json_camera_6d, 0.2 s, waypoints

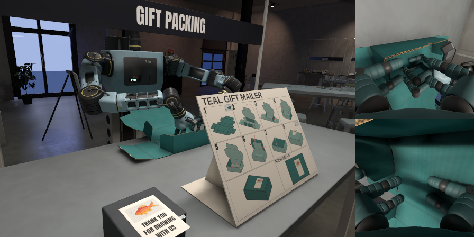R 65 80 995, 42 72 55, -67 65 -35, 39, tips 19 -28 112, 19 28 112, -19 28 112, -19 -27 111. L 119 19 952, -57 78 -25, -54 -58 -61, 36, tips 19 27 112, 19 -25 110, -19 -29 113, -19 27 112. Base. Camera 349, 3 -97 -26
{"right": {"position": [0.065, 0.080, 0.995], "rotation": [0.616, 0.219, -0.756, -0.668, 0.654, -0.355], "gripper": 0.039, "thumb": [0.019, -0.028, 0.112], "index": [0.019, 0.028, 0.112], "middle": [-0.019, 0.028, 0.112], "ring": [-0.019, -0.027, 0.111]}, "left": {"position": [0.119, 0.019, 0.952], "rotation": [0.621, 0.217, -0.753, -0.535, -0.584, -0.610], "gripper": 0.036, "thumb": [0.019, 0.027, 0.112], "index": [0.019, -0.025, 0.110], "middle": [-0.019, -0.029, 0.113], "ring": [-0.019, 0.027, 0.112]}, "base": [0.000, 0.000, 0.000]}

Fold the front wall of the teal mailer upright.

{"right": {"position": [0.065, 0.089, 0.997], "rotation": [0.615, 0.222, -0.757, -0.665, 0.662, -0.346], "gripper": 0.043, "thumb": [0.019, -0.028, 0.112], "index": [0.019, 0.037, 0.114], "middle": [-0.019, 0.042, 0.117], "ring": [-0.019, -0.027, 0.112]}, "left": {"position": [0.107, 0.018, 0.966], "rotation": [0.618, 0.256, -0.743, -0.516, -0.580, -0.630], "gripper": 0.039, "thumb": [0.019, 0.027, 0.111], "index": [0.019, -0.028, 0.112], "middle": [-0.019, -0.029, 0.112], "ring": [-0.019, 0.028, 0.111]}, "base": [0.000, 0.000, 0.000]}
